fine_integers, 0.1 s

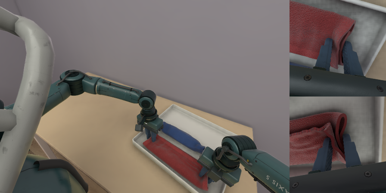R 457 -234 28, 1 14 -99, -8 -99 -14, 20. L 478 20 29, -2 -15 -99, 8 99 -15, 20. Base. Camera 133 -185 548, 66 48 -58, 59 -81 1
45730,-23434,2756,-29992,1164,-121,2018,47839,2007,2933,-1345,-31204,2318,1960,0,0,0

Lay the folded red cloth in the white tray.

45779,-23347,3756,-29990,1169,-119,2017,47839,2008,3934,-1347,-31204,2323,1960,1,28,1
